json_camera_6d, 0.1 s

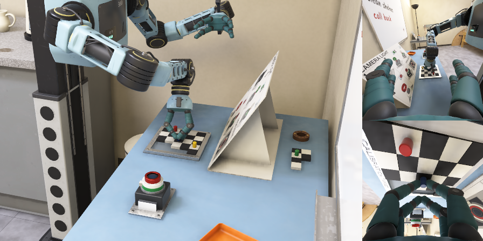R -9 50 1540, -5 100 -4, 100 4 -7, 6, tips 18 -10 130, 19 13 130, -19 2 129, -19 -8 129. L 121 -329 1737, -25 52 -82, -96 -3 27, 112, tips 19 66 131, 19 -66 131, -19 -66 131, -19 66 131. Base. Camera 1568, 1 -90 -44
{"right": {"position": [-0.009, 0.050, 1.540], "rotation": [0.067, 0.039, 0.997, 0.997, 0.044, -0.069], "gripper": 0.006, "thumb": [0.018, -0.010, 0.130], "index": [0.019, 0.013, 0.130], "middle": [-0.019, 0.002, 0.129], "ring": [-0.019, -0.008, 0.129]}, "left": {"position": [0.121, -0.329, 1.737], "rotation": [-0.117, -0.853, -0.509, -0.961, -0.031, 0.273], "gripper": 0.112, "thumb": [0.019, 0.066, 0.131], "index": [0.019, -0.066, 0.131], "middle": [-0.019, -0.066, 0.131], "ring": [-0.019, 0.066, 0.131]}, "base": [0.000, 0.000, 0.000]}

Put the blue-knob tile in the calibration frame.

{"right": {"position": [-0.008, 0.049, 1.540], "rotation": [0.067, 0.040, 0.997, 0.997, 0.045, -0.069], "gripper": 0.000, "thumb": [0.018, -0.011, 0.130], "index": [0.019, 0.014, 0.130], "middle": [-0.019, 0.004, 0.129], "ring": [-0.019, -0.009, 0.129]}, "left": {"position": [0.121, -0.329, 1.737], "rotation": [-0.118, -0.852, -0.509, -0.961, -0.031, 0.274], "gripper": 0.112, "thumb": [0.019, 0.066, 0.131], "index": [0.019, -0.066, 0.131], "middle": [-0.019, -0.066, 0.131], "ring": [-0.019, 0.066, 0.131]}, "base": [0.000, 0.000, 0.000]}
